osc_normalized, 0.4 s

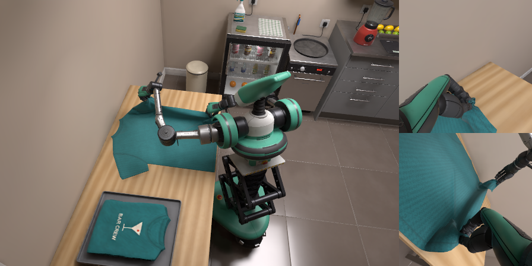R 389 135 84, 36 -13 -92, 34 94 0, 1, tips 15 36 125, 21 51 126, 4 52 126, -12 47 122, -28 49 110. L 612 512 170, 28 -19 -94, -63 -78 -3, 0, tips 14 -38 125, 21 -52 126, 4 -52 126, -12 -47 122, -28 -49 110. Base. Camera -767 721 1364, 61 -27 -75, -35 -94 5

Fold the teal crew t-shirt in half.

[-0.125, 0.069, 0.011, -0.003, -0.039, -0.001, 1.00, 0.000, 0.000, 0.000, 0.000, 0.000, 0.000, 0.000, 0.000, 0.000, 0.000, 0.000, 0.000, 0.000, 0.000, 0.000, -0.303, 0.155, 0.021, -0.051, -0.084, 0.104, 0.99, 0.000, 0.000, 0.000, 0.000, 0.000, 0.000, 0.000, 0.000, 0.000, 0.000, 0.000, 0.000, 0.000, 0.000, 0.000, 0.000, 0.000, 0.000]
